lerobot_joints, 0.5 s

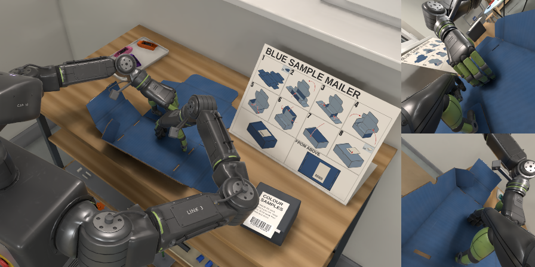R joints 67 29 -68 83 91 -67 -39, 510 -43 16, 0 0 -100, 10 100 0, 77, tips 15 -1 124, 21 93 125, 5 89 124, -12 95 122, -27 96 107. L joints 77 23 -84 59 122 -53 -72, 593 22 15, 14 -21 -97, -1 98 -22, 30, tips 16 -16 107, 16 -79 107, 6 -43 74, -10 -40 66, -21 -39 59. Torso joints 328. Base. Camera -201 -567 999, 59 35 -73, 51 -86 0
{"right_j1.pos": 67.5, "right_j2.pos": 28.9, "right_j3.pos": -68.4, "right_j4.pos": 82.9, "right_j5.pos": 91.5, "right_j6.pos": -67.1, "right_j7.pos": -38.8, "right_grip.pos": 80, "right_thumb_x.pos": 14.7, "right_thumb_y.pos": -0.6, "right_thumb_z.pos": 124.4, "right_index_x.pos": 20.6, "right_index_y.pos": 93.3, "right_index_z.pos": 125.2, "right_middle_x.pos": 4.5, "right_middle_y.pos": 89.2, "right_middle_z.pos": 124.2, "right_ring_x.pos": -12.5, "right_ring_y.pos": 95.0, "right_ring_z.pos": 121.6, "right_little_x.pos": -27.3, "right_little_y.pos": 95.9, "right_little_z.pos": 106.6, "left_j1.pos": 76.7, "left_j2.pos": 22.6, "left_j3.pos": -84.5, "left_j4.pos": 59.0, "left_j5.pos": 122.3, "left_j6.pos": -52.5, "left_j7.pos": -72.2, "left_grip.pos": 31, "left_thumb_x.pos": 15.5, "left_thumb_y.pos": -16.0, "left_thumb_z.pos": 106.8, "left_index_x.pos": 16.0, "left_index_y.pos": -78.7, "left_index_z.pos": 107.3, "left_middle_x.pos": 6.1, "left_middle_y.pos": -43.5, "left_middle_z.pos": 74.2, "left_ring_x.pos": -9.7, "left_ring_y.pos": -40.1, "left_ring_z.pos": 65.9, "left_little_x.pos": -20.9, "left_little_y.pos": -39.4, "left_little_z.pos": 59.2, "t1.pos": 328.1, "forward.pos": 0.0, "left.pos": 0.0, "turn_left.pos": 0.0}

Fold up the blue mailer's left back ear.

{"right_j1.pos": 67.0, "right_j2.pos": 28.7, "right_j3.pos": -68.9, "right_j4.pos": 82.4, "right_j5.pos": 91.2, "right_j6.pos": -67.1, "right_j7.pos": -39.0, "right_grip.pos": 81, "right_thumb_x.pos": 15.4, "right_thumb_y.pos": 1.6, "right_thumb_z.pos": 124.2, "right_index_x.pos": 20.6, "right_index_y.pos": 92.9, "right_index_z.pos": 125.1, "right_middle_x.pos": 3.6, "right_middle_y.pos": 93.4, "right_middle_z.pos": 125.0, "right_ring_x.pos": -12.5, "right_ring_y.pos": 95.6, "right_ring_z.pos": 121.7, "right_little_x.pos": -27.7, "right_little_y.pos": 96.5, "right_little_z.pos": 106.4, "left_j1.pos": 81.4, "left_j2.pos": 28.0, "left_j3.pos": -83.3, "left_j4.pos": 60.5, "left_j5.pos": 124.8, "left_j6.pos": -58.5, "left_j7.pos": -72.1, "left_grip.pos": 32, "left_thumb_x.pos": 15.5, "left_thumb_y.pos": -15.9, "left_thumb_z.pos": 107.2, "left_index_x.pos": 16.0, "left_index_y.pos": -78.8, "left_index_z.pos": 107.3, "left_middle_x.pos": 6.1, "left_middle_y.pos": -43.2, "left_middle_z.pos": 74.6, "left_ring_x.pos": -9.8, "left_ring_y.pos": -40.1, "left_ring_z.pos": 66.3, "left_little_x.pos": -21.1, "left_little_y.pos": -39.4, "left_little_z.pos": 58.7, "t1.pos": 328.6, "forward.pos": 0.0, "left.pos": 0.1, "turn_left.pos": 0.0}
